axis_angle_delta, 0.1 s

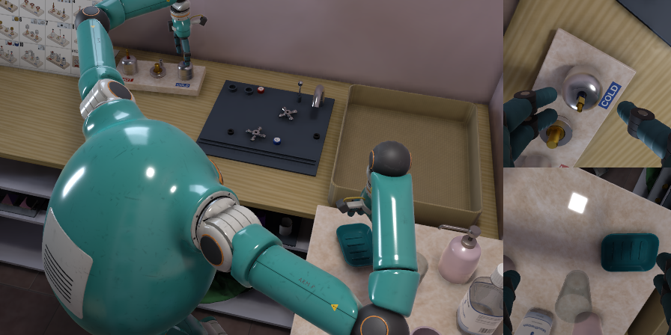R 303 -382 254, 0 1 -100, 50 87 0, 126, tips 0 -75 146, 12 74 147, -12 74 147. L 499 551 123, 0 -1 -100, -41 -91 0, 57, tips 0 38 145, 12 -37 147, -12 -37 146. Base. Camera -335 -725 1187, 46 51 -73, 75 -66 1

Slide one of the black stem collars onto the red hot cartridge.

right position: 0.0 0.0 0.0; thumb: 0.0 0.0 0.0; index: 0.0 0.0 0.0; middle: 0.0 0.0 0.0
left position: -0.6 -3.5 3.8; rotation: -0.15 0.37 0.92 0.2; gripper: 3.5; thumb: 0.0 -1.2 0.0; index: 0.0 1.2 0.0; middle: 0.0 1.2 0.0
base: 0.0 0.0 0.0
